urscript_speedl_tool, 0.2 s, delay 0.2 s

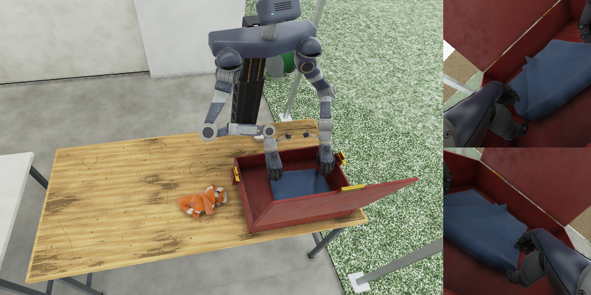R 317 1194 739, 8 99 -14, 20 -15 -97, 49, tips 15 15 124, 21 79 125, 4 79 125, -13 79 122, -28 81 109. L 558 1193 775, 2 99 -15, -5 15 99, 49, tips 15 -15 124, 21 -79 126, 4 -79 125, -13 -79 122, -28 -81 109. Base. Camera 1262, 2 80 60, 100 -3 0

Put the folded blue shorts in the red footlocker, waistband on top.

speedl(in_tool([0.006, 0.011, -0.053, 0.03, 0.03, 0.01]), a=5) # right
rq_move(119) # right
set_thumb([0.000, 0.000, 0.000]) # right
set_index([0.000, 0.006, 0.000]) # right
set_middle([0.000, 0.006, 0.000]) # right
set_ring([0.000, 0.006, 0.000]) # right
set_little([0.000, 0.000, 0.000]) # right
speedl(in_tool([0.002, -0.014, -0.047, -0.04, 0.03, -0.01]), a=5) # left
rq_move(118) # left
set_thumb([-0.001, 0.008, 0.000]) # left
set_index([0.000, 0.000, 0.000]) # left
set_middle([0.000, 0.000, 0.000]) # left
set_ring([0.000, -0.005, 0.000]) # left
set_little([0.000, 0.000, 0.000]) # left
set_base([0.000, 0.000, 0.00])
